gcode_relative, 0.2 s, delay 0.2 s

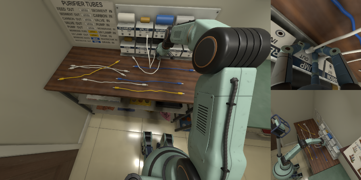R 671 86 55, 42 9 -90, -29 96 -3, 10, tips 0 -25 143, 4 2 142, -8 2 140. Base. Head 6 60. Camera 43 215 566, 49 5 -87, 10 -100 0

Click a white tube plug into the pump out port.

G91 G1 X-0.7 Y0.1 Z-0.4 A0.0 B0.0 C0.0 S10.4
M100 (middle) -0.5 -4.1 -4.1
